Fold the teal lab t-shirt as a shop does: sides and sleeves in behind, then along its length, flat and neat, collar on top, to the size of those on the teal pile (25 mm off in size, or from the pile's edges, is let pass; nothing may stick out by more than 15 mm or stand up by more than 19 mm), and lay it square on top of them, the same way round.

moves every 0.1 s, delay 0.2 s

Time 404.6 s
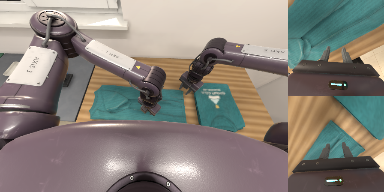C564 R566634324500600500564500423041e619539280 L511635293499600500573500431038e447541318

R495502503500492500500 L525499491500496500500e529494495
R495502503500493500500 L522500492500497500500e524501495
R496501502500494500500 L518500493500498500500
R497500502500496500500 L513499495500498499500
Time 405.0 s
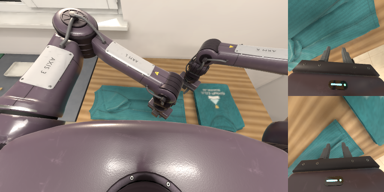C564 R564636326500600500574500433038e617539283 L523636288499600500577500436038e462539316

R497499501500498500500 L508499496
R498499499500499500500
L500500499
hold
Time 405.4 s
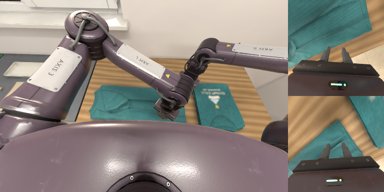C564 R563636327500600500578500438038e615539285 L529636286500600499579500438038e467540314

hold
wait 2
R498499499
L498499499
hold
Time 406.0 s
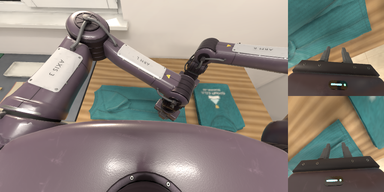C564 R563636327500600500579500438038e615539285 L530636286500600499579500438038e468540314

hold
hold
B499497503
B496491510
B493482521
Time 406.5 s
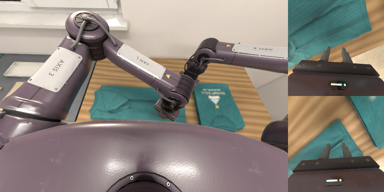C564 R563636327500600500579500438038e615539285 L530636286500600499579500438038e467540314

B490473533
B487464543
B484457551
B483451558
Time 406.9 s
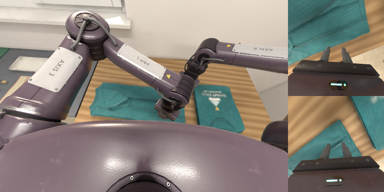C564 R563636327500600500579500438038e617539284 L530636286500600499579499438038e469540314

L500500499 B482447563
B481444566
B481444567
B482445566
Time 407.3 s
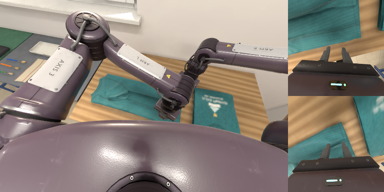C564 R563636327500600500579500438038e616539285 L530636286500600499579500438038e468540315

B482448563
B483452558
B485458551
B488465542
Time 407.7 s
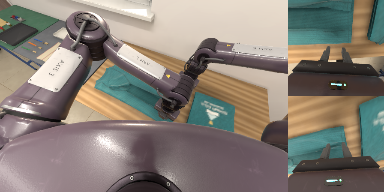C564 R562636328500600500579500438038e616539287 L530636286500600499579500438038e468540313

R498499500 B490473532
B493482522
B497492511
hold
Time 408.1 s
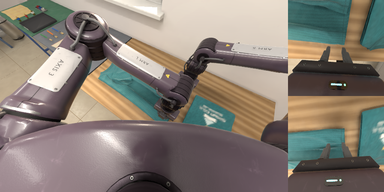C564 R562636328500600500579500438038e614539286 L529636286500600499579500438038e466540315

hold
hold
hold
hold
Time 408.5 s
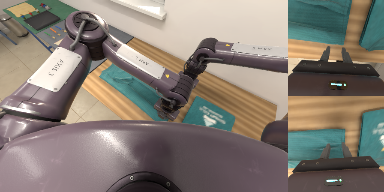C564 R562636328500600500579500438038e615539285 L529636286500600499579500438038e467540314

hold
hold
hold
R500501499 L499502499
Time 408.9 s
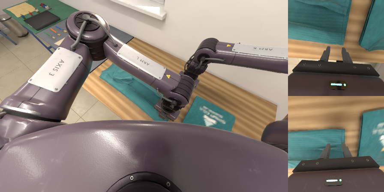C564 R562636327500600500579500438038e615539285 L530636286500600499579500438038e467540314

R501504498 L501504498
R503507496 L502507497
R503510496 L503510497
R503512496 L503512497
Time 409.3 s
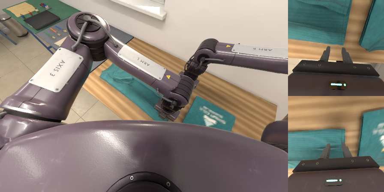C564 R563637327500600500579500438038e616539285 L530637286500600499579500438038e468541314

R503512496 L502512498
R503512496 L502513498
R503513497 L503513498
R503514497 L502514497
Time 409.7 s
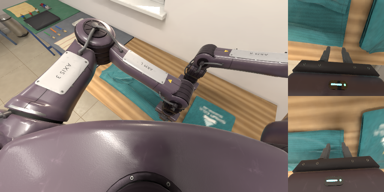C564 R565642326500600500579500438038e616542284 L531642285500600499579500438038e470544314

R502514497 L502514498e502515499
R501513497501499500500e499505502 L502513498e501518499
R501512498 L501513498e500515499
R500513498 L500514499e502512498
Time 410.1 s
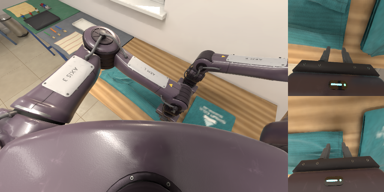C564 R566648325500600500579500438038e616544284 L533648285500600499579500438038e472548313

R501515497 L500514499501499500500e500517498
R500513499 L501513499e498520498
R500513498 L500514499
R500512499 L500513499
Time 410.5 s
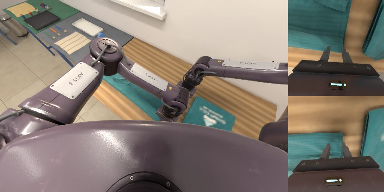C564 R567655324500600500579500439038e616547285 L534655284500600500579500439038e473556312

R500511499 L500511499
R499508499 L499508499
R499505499 L499505499e497509499
Le497508499
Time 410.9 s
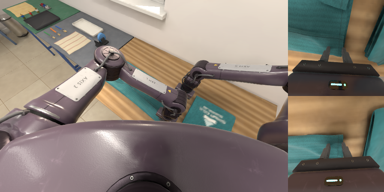C564 R567660324500600500579500439038e615550285 L534660284500600500579500439038e473561311

R499500499
L499500499
hold
hold
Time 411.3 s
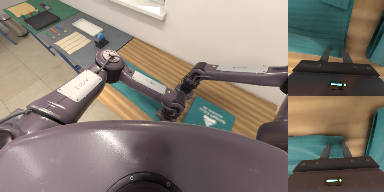C564 R567662324500600500579500439038e615551286 L534662284500600500579500439038e473564311

R498498500 L499498499
R498496500 L498497500
R497497501
R497499501 L498499500
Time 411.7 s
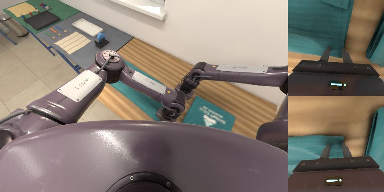C564 R567662324500600500579500439038e614551286 L534662284500600500579500439038e472564311

R498501500 L498501500
R498501499
R499501499
L499500499
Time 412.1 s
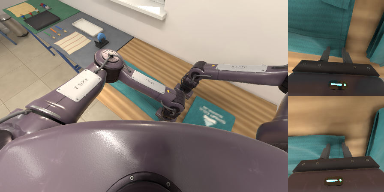C564 R566662325500600500579500439038e614551287 L534662285500600500579500439038e472563311

hold
hold
hold
R499500499 L499501499
R499501499 L499502499
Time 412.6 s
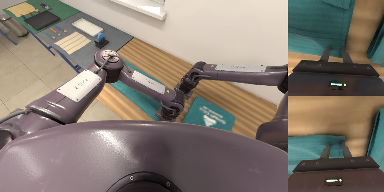C564 R566663325500600500579500439038e614551287 L533663285500600500579500439038e472564311

R499501499 L499502499
R499501499 L499502499
R499501499 L499503499
R499501499 L499503499
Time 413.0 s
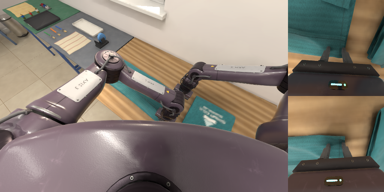C564 R566663325500600500579500439038e614551287 L533663285500600500579500439038e472564311

hold
R500501499 L499502499
hold
R499501499500500500497 L499502499500500500497
R499502499 L499501499500500500497
R500502499500500500497 L499501499500500500497
R500501499500500500497 L499502500500500500497
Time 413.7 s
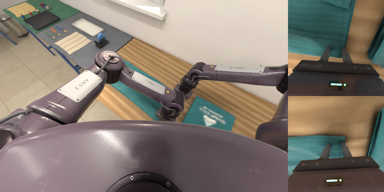C564 R566664325500600501579500439038e614551287 L534664285500600500579500439038e472564311

R499501499500500500497
R499502499500500500497
hold
hold
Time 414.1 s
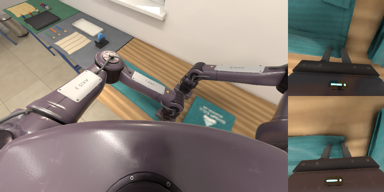C564 R566664325500600501579500439035e614551287 L534664285500600500579500439032e472564311

R500501499500500500497 L499502500500500500497
R500502499500500500497
R499502499500501500497 L499502500500500500497
hold
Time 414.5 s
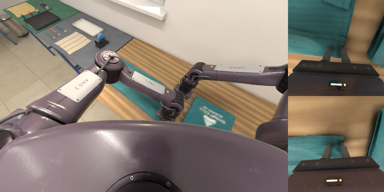C564 R566664325500600501579500439029e614551287 L534664285500600500579500439030e472564311

L498501500500500500497
L498502500
hold
hold
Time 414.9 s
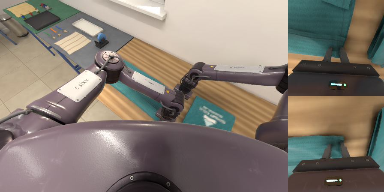C564 R566664325500600500579500439029e614552287 L534664285500600500579500439025e472564311

R500502499500500500497 L499502500500500500497
R500502499500500500497
R500502499500500500497 L499502499500500500497
hold
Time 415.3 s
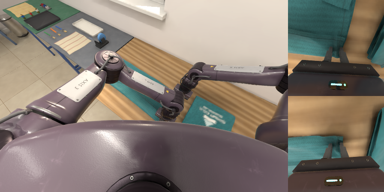C564 R566664325500600500579500439024e614552287 L534664285500600500579499439022e472564311

R499502499500500500497
R499502499500500500497
hold
hold
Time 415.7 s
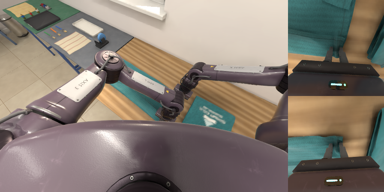C564 R566664325500600500579500439022e614552287 L534664285500600500579499439020e472564311

R500502499500500500497 L499502500500500500497
R500502499500500500497
R499502499500500500497
L499502499500500500497
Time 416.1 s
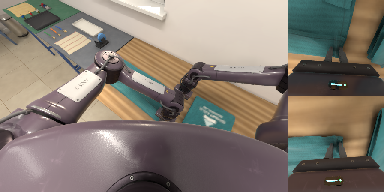C564 R566664325500600500579500439017e614552287 L534664285500600500579499439020e472564311

hold
L498502500500500500497
R499502499500500500497
R499502499500500500497 L499502500500500500497
